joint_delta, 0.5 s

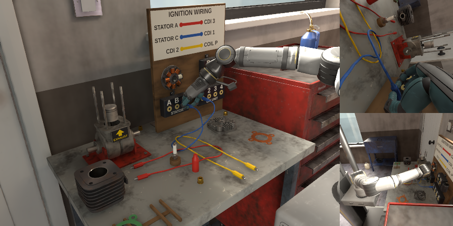R joints -131 -71 -94 80 -45 52 -79, 607 70 83, 46 0 -89, -1 100 -1, 2, tips 16 28 90, 16 48 91, 6 37 52. Torso joints 442. Base. Camera -74 629 440, 75 -53 -39, -59 -81 -5

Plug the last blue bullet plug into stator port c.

R495501500492501503499498t501514493i502488492m500500500 B500500500
